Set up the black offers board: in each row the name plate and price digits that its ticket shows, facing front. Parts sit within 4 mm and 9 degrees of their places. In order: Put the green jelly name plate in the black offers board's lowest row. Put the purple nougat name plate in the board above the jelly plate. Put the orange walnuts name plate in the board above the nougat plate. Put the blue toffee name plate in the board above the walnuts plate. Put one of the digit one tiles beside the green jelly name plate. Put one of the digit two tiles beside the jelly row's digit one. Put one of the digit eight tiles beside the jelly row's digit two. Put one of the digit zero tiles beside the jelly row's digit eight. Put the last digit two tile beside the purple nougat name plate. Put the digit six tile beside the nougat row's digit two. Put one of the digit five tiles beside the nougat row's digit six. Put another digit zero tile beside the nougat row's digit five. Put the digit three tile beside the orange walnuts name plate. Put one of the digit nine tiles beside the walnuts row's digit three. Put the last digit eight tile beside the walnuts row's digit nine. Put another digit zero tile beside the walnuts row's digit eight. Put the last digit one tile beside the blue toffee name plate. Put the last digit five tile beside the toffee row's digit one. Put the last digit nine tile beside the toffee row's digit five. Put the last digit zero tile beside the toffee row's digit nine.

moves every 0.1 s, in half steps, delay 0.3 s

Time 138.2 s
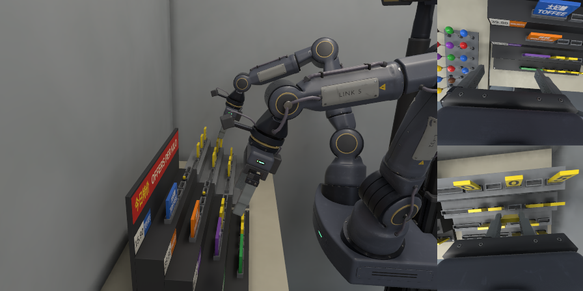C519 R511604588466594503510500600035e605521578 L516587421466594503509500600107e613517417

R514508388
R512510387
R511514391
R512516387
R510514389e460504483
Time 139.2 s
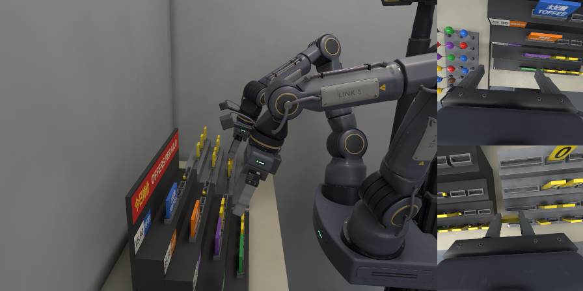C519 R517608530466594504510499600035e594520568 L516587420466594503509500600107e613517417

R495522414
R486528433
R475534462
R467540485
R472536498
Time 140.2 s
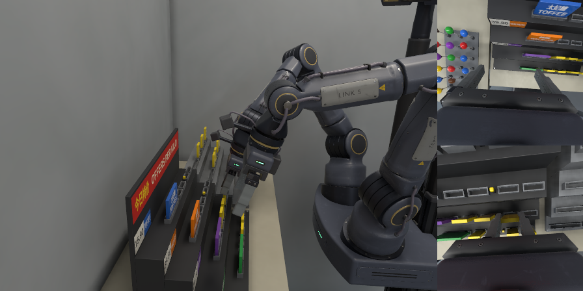C519 R510622500466594503510500600035e573527550 L516587420466594503509500600107e613517417

hold
hold
R502498504
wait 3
R502506502
R500512502
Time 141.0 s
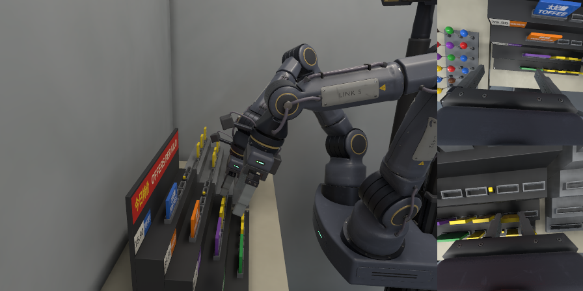C519 R510623500466594503509500600035e573527550 L516587420466594503509500600107e613517417

R500514500
R502512500
R502510502
R502508502
R502506502
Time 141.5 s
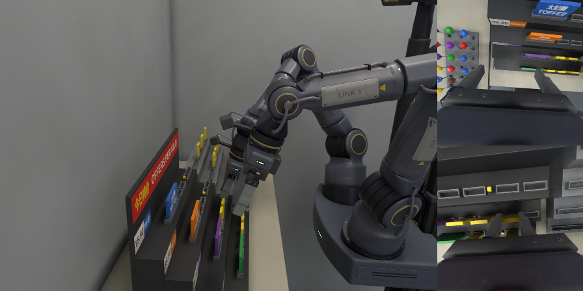C519 R510626500466594503509500600035e572528549 L516587420466594503509500600107e613517417

R502504500
hold
hold
hold
R502500502500500500510
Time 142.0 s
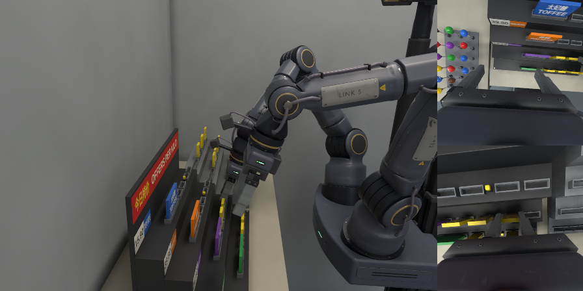C519 R510627500466594503509500600035e571528548 L516587420466594503509500600107e613517417

R502500502500500500507
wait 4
R504490502
R508478501
R516460501e520488518
R526442504e532480525
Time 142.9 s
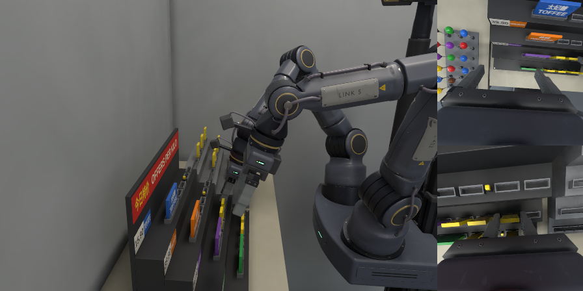C519 R510627500466594504509500600042e571528548 L516587420466594503509500600107e613517417

R531438513e541476529
R530446525e545478532
R522460548e546482540
R512474573e546486548
R504484592e547490552
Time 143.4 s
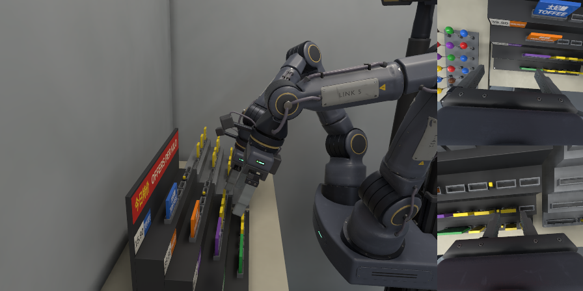C519 R516615502466594503509500600042e580523555 L516587420466594503510500600107e613517417

R499490606e549492554
R498494611
R494496613
R492498613
R492498615
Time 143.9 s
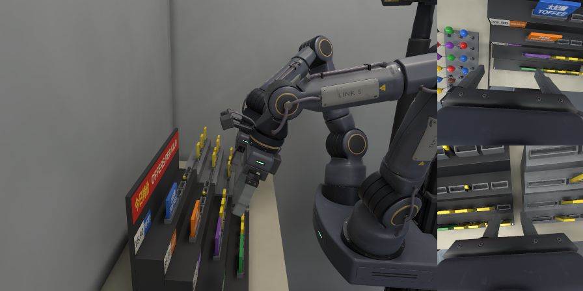C519 R517609524466594503509500600042e594520568 L516587420466594503510500600107e613517417

R494498611
R494498611
R492498613
R492498611
R492498615
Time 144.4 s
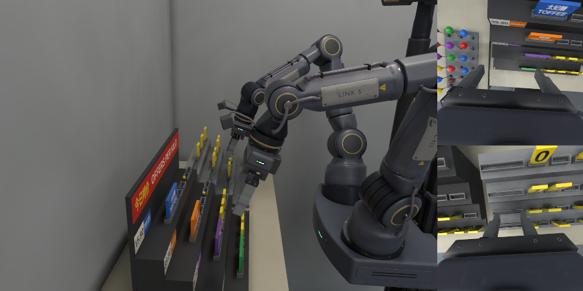C519 R515609555466594503509500600042e603520575 L516587420466594503510500600107e613517417

R492500611
R491500609
R490502611
R489504601
R486508590
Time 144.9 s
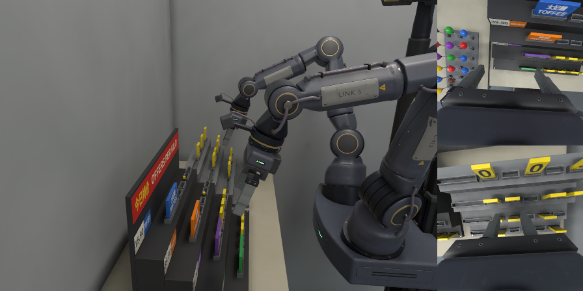C519 R513609585466594503509500600042e604522580 L516587420466594503510500600107e613517417

R485514564
R487520537
R493516515
R498506502
hold
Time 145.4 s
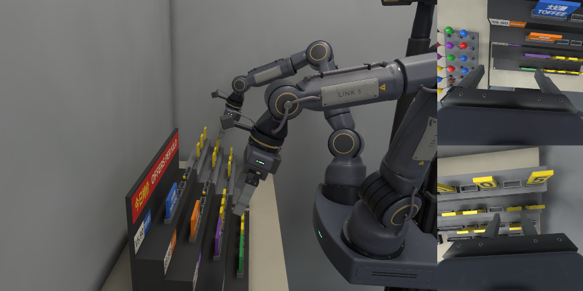C519 R509612608466594503509500600042e598527586 L516587421466594503510500600107e613517417

hold
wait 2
R502498498
R502498496
hold
hold
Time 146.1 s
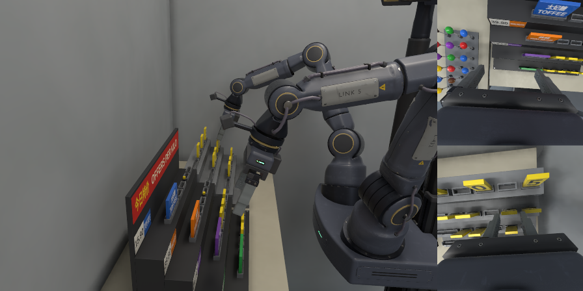C519 R508614609466594503509500600042e597527586 L516587421466594503509500600107e613517417

hold
R498510500
R494522501
R490530501
R490530501
R494524501
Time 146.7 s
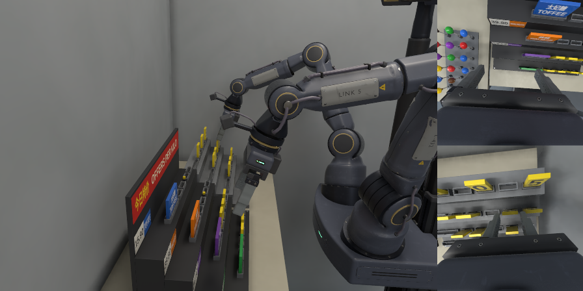C519 R508615608466594503509500600042e596528587 L516587421466594503509500600107e613517417

R498514500
hold
hold
R502498500500500502487
hold
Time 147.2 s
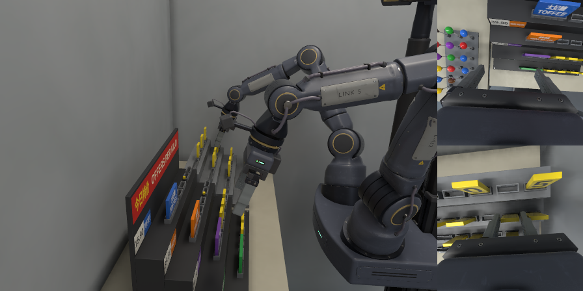C519 R506621609466594503509500600042e592530588 L516587421466594503509500600107e613517417

R502498500500500500500
hold
R500496500
R502486500500500500492
R504470498
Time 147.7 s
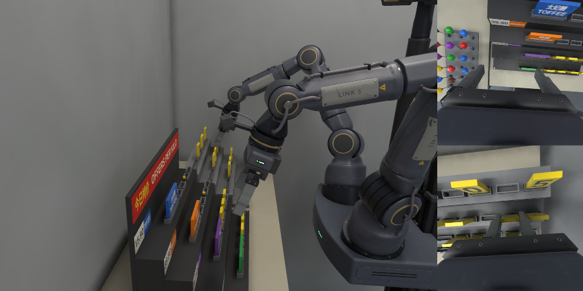C519 R506621609466594503509500600035e593530588 L516587421466594503509500600107e613517417

R508448497
R514432497
R520426494
R523434486
R523454462
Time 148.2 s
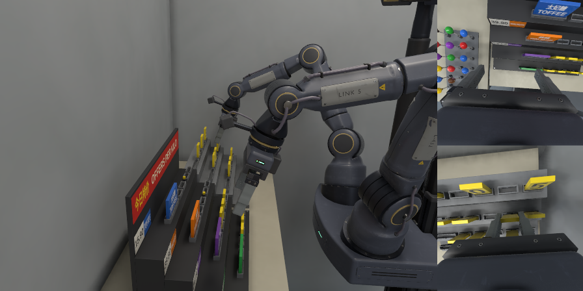C519 R506614609466594503509500600035e597527586 L516587421466594503509500600107e613517417

R523472436
R520488412
R519500398
R519510394
R517516390
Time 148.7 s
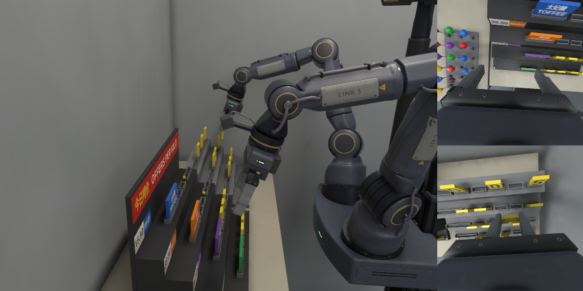C519 R512601598466594504510500600035e606522580 L516587421466594503509500600107e613517417

R515518394
R515520390
R515520392
R515520392
R515520392e469502491
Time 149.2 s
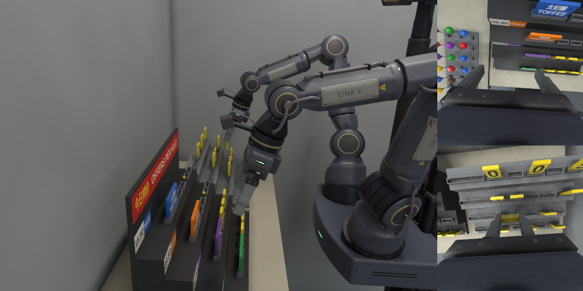C519 R516605570466594504510500600035e607520576 L516587420466594503509500600107e613517417

R513522392e459504488
R509522393
R505524393
R497526398
R486526407
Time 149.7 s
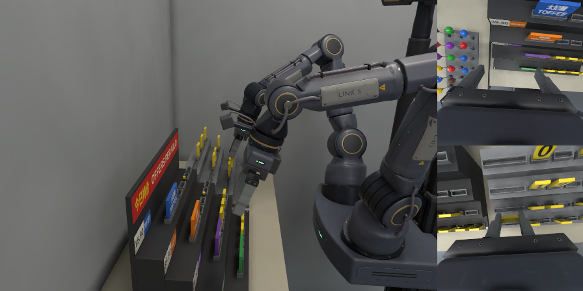C519 R518611541466594504509499600035e598520572 L516587420466594503509500600107e613517417

R475530422
R469532442
R477528466
R489522485
R498512496
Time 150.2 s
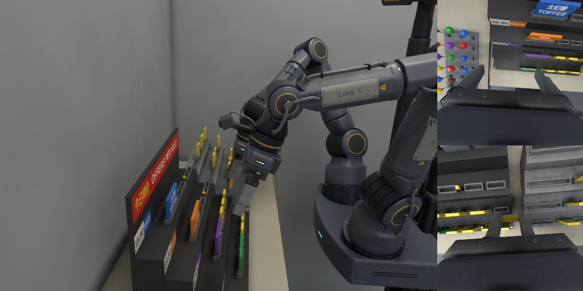C519 R514619516466594504510499600035e580524561 L516587420466594503509500600107e613517417

hold
hold
hold
hold
hold
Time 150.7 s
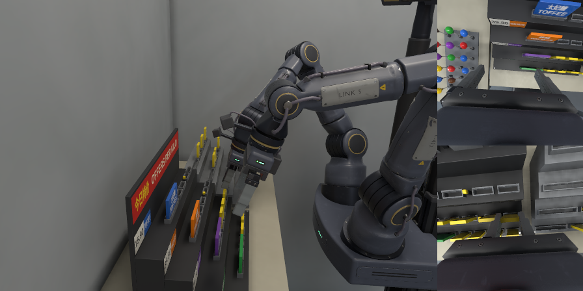C519 R512623513466594503509500600035e577525559 L516587420466594503509500600107e613517417

R502498504
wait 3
R500506500
R500512500
R500514500
R502514500
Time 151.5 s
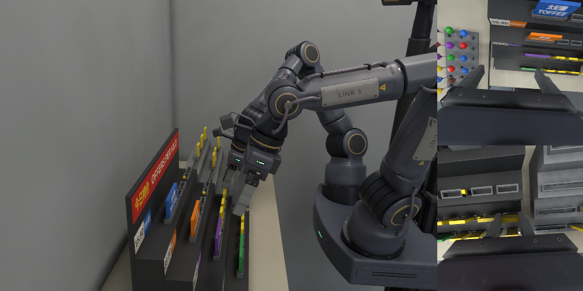C519 R512623513466594503509500600035e577525559 L516587420466594503509500600107e613517417

R502512502
R502510502
R502506502
hold
R502500500
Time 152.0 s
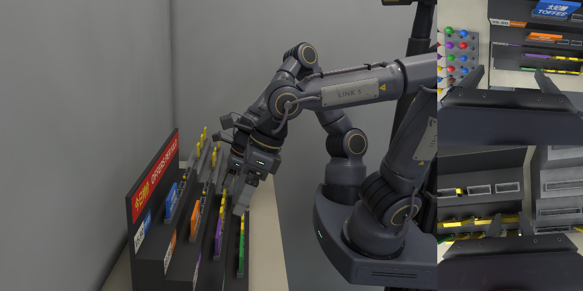C519 R511627513466594503509500600035e575526558 L516587420466594503509500600107e613517417

hold
hold
hold
R502500502500500500510
R502500502500500500507
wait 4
R504492500
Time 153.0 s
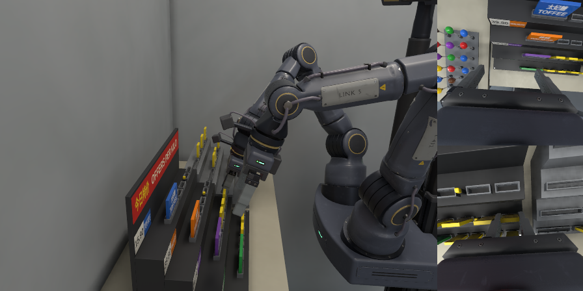C519 R511628513466594503509500600044e575526557 L516587420466594503509500600107e613517417

R508482499
R514468501
R518454504
R516448519
R510454541
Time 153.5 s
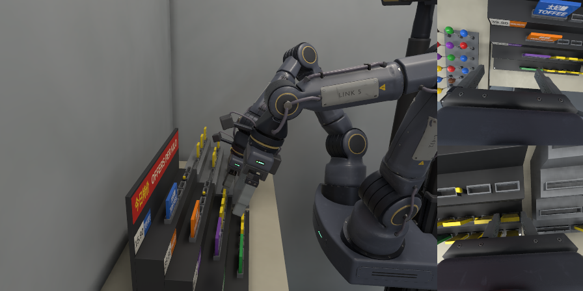C519 R512625513466594503510500600042e577525558 L516587420466594503509500600107e613517417

R504464564
R497472585
R492482595
R489488601
R489492601
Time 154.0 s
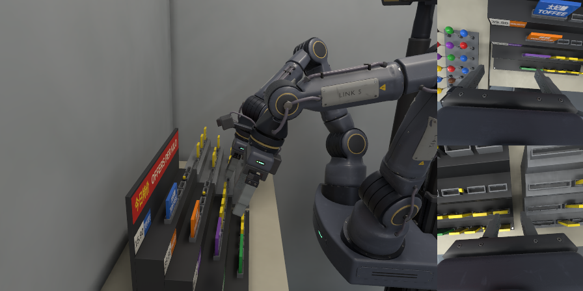C519 R515615521466594503509500600042e586522565 L516587420466594503510500600107e613517417

R489494601
R487494604
R487494602
R487496602
R487496600e506510526
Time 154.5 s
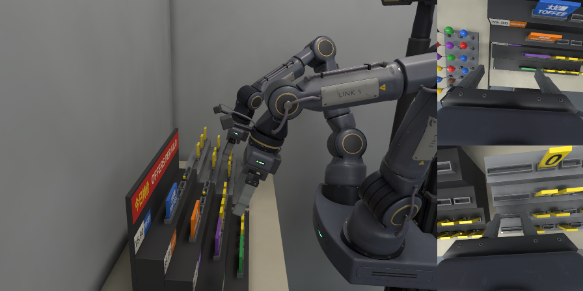C519 R511612550466594503509500600042e597521575 L516587420466594503510500600107e613517417

R486498592
R488504575
R490508551
R493512531
R495512514
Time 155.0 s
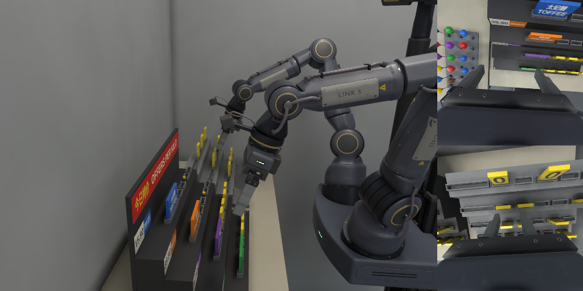C519 R507611576466594503509500600042e598524581 L516587421466594503510500600107e613517417

hold
hold
hold
hold
hold
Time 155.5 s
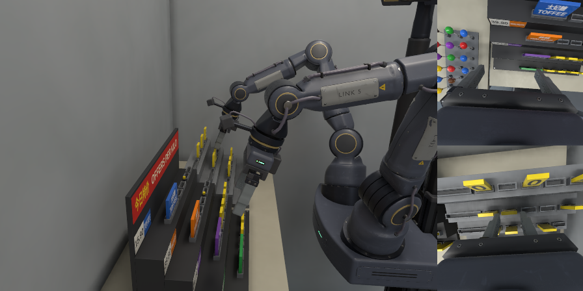C519 R506614582466594503509500600042e597525582 L516587421466594503509500600107e613517417

R502498498
hold
R502498498
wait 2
R498510500
R494522501
R490530501
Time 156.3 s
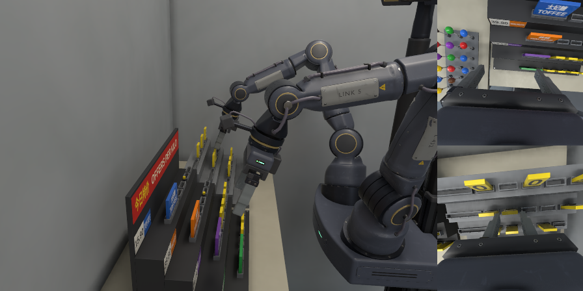C519 R506614582466594503509500600042e597525582 L516587421466594503509500600107e613517417

R490530501
R494524501
R498512500
R500504500
hold
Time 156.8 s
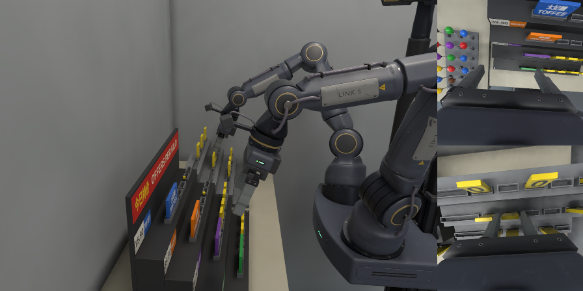C519 R503620582466594503509500600042e592527583 L516587421466594503509500600107e613517417

hold
R502498500500500500487
hold
hold
hold
R502496500
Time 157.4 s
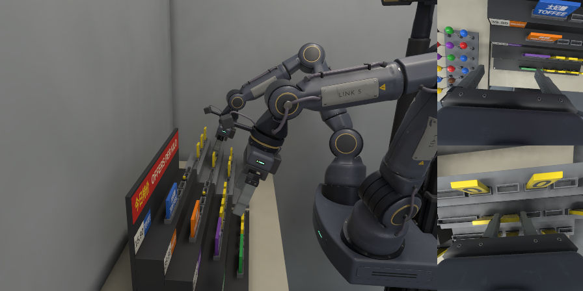C519 R503621582466594503509500600037e591527583 L516587421466594503509500600107e613517417

R502484500
R502468498500500502492
R508446495
R514426495500500500500
R517416490
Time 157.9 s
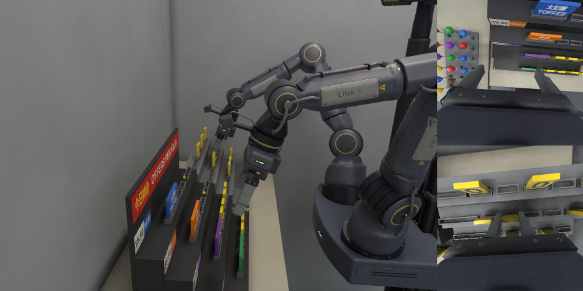C519 R503618582466594503509500600035e593527583 L516587421466594503509500600107e613517417

R520420480
R518432456
R514446429
R510464407
R505478395
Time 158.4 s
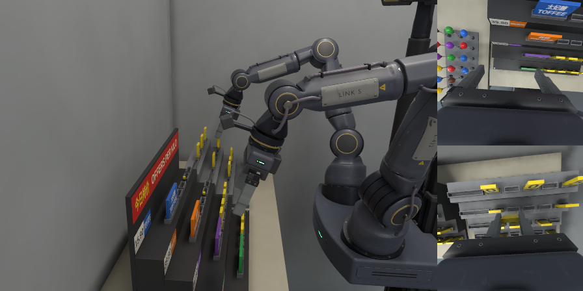C519 R507600578466594503510500600035e601523580 L516587421466594503509500600107e613517417

R502488389
R500494386
R500498386
R500500388
R500498388e451508472
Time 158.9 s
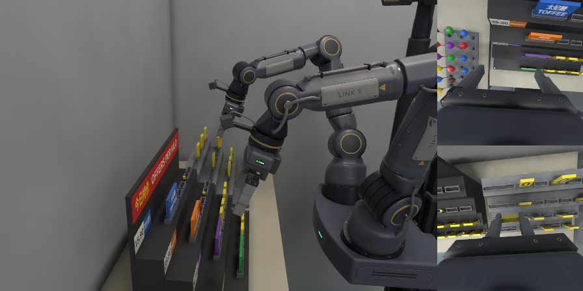C519 R508593552466594504510500600035e601521575 L516587420466594503509500600107e613517417

R500498388
R499500392
R498498390
R500498390
R500500390
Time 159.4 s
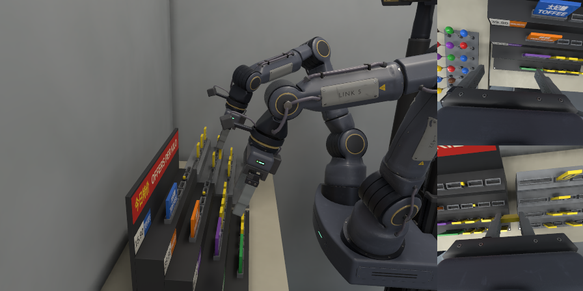C519 R507593518466594504510499600035e586522565 L516587420466594503509500600107e613517417

R498502388
R494506388
R487512397
R480520407e454536428
R472530436
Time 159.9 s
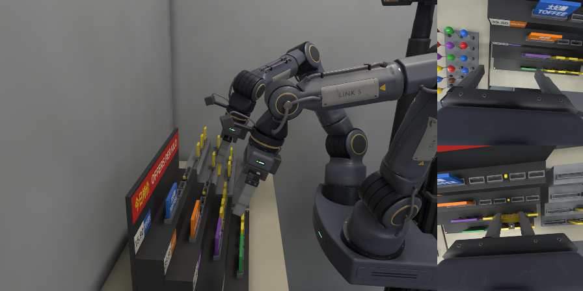C519 R506594488466594504510499600035e574526546 L516587420466594503509500600107e613517417

R467540463
R461548485
R460552499
R470544507
R486532503
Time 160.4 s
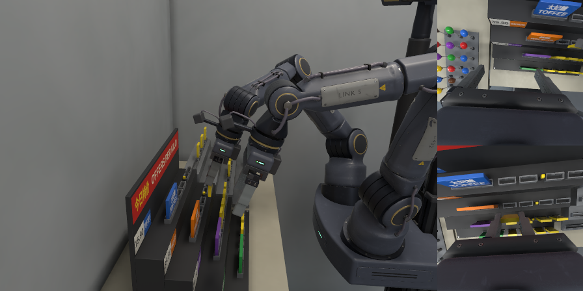C519 R497603472466594504510499600035e563536532 L516587420466594503509500600107e613517417

R498516502
hold
hold
hold
hold
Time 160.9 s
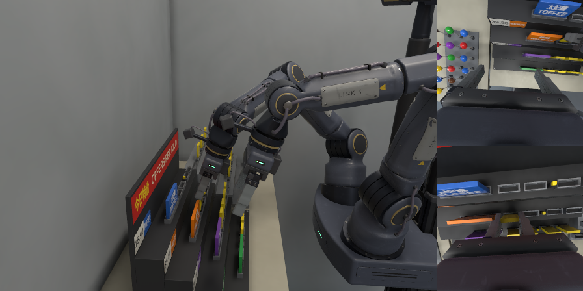C519 R493611472466594504509500600035e560539531 L516587420466594503509500600107e613517417

hold
R502496504
R503496506
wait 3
R500506502
R500512502
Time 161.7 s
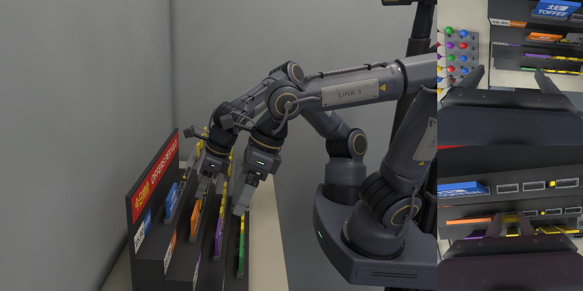C519 R493611473466594504509500600035e560539531 L516587420466594503509500600107e613517417

R500514502
R502512502
R502512502
R502510502
R502506502
hold
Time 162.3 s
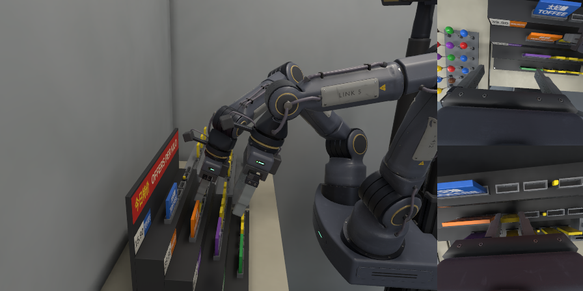C519 R492614473466594504509500600035e559540531 L516587420466594503509500600107e613517417

R502500500
hold
hold
hold
R502498502500500500510
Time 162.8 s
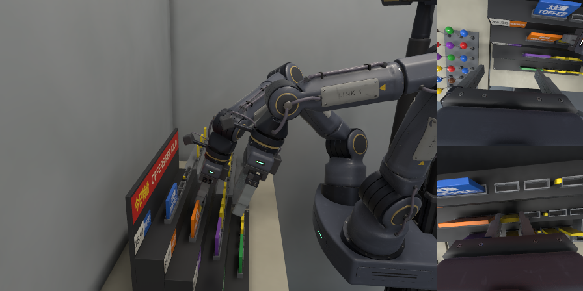C519 R492615473466594504509500600035e559540531 L516587420466594503509500600107e613517417

R502498502500500500507
hold
hold
R506492501
R510480501
R516466503
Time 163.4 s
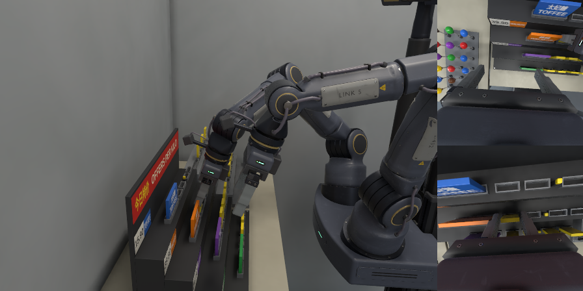C519 R492615472466594504509500600044e559540531 L516587420466594503509500600107e613517417

R522454504
R533460509
R542478520
R546496540
R544506566e527470562
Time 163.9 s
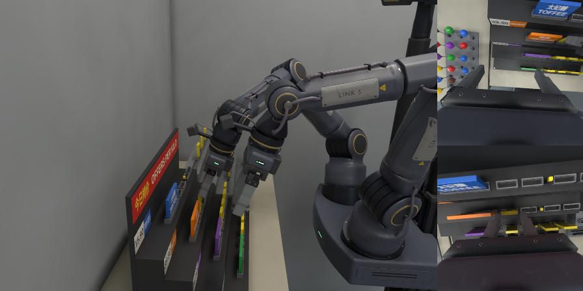C519 R497607473466594503509500600042e563536533 L516587420466594503509500600107e613517417

R542512585
R540516595
R541518601
R539518601
R537518603
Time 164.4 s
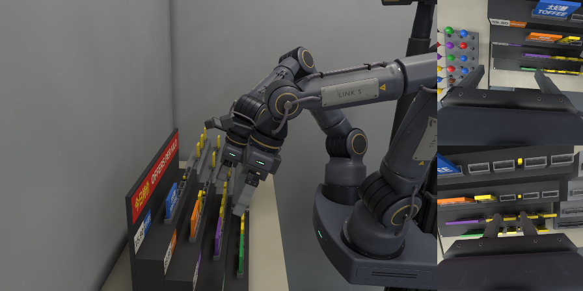C519 R508609491466594504509500600042e572527549 L516587420466594503510500600107e613517417

R535516603
R535516603
R537518605
R537518603
R535518601
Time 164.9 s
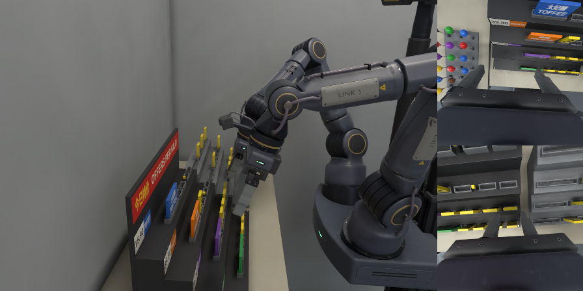C519 R518614518466594503509500600042e587522565 L516587420466594503510500600107e613517417

R535518603
R537518601
R537518603
R535516601
R531516602
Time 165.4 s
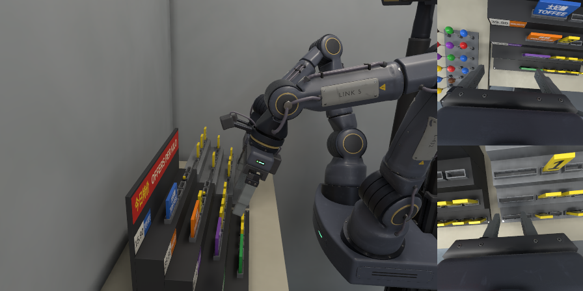C519 R526619543466594503509500600042e601520573 L516587420466594503510500600107e613517417

R531518604
R527520602
R523520602
R516520595
R507520582
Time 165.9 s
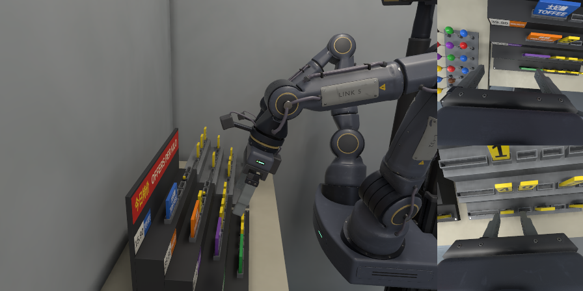C519 R536625573466594503510500600042e615519576 L516587420466594503510500600107e612517417

R501522562
R497520536
R497514514
R498506504
hold
